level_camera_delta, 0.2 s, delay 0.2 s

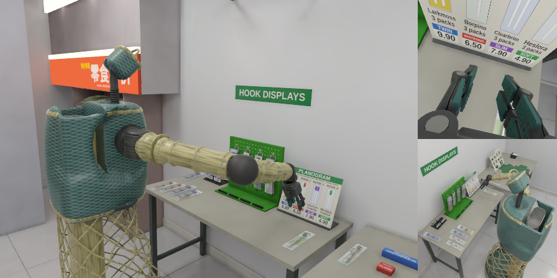R 476 665 1518, 36 87 33, 68 -1 -74, 46. Base. Camera 798, 0 21 98, 100 -2 0

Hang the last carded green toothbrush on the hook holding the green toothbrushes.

R531556420469500534500 B500500500
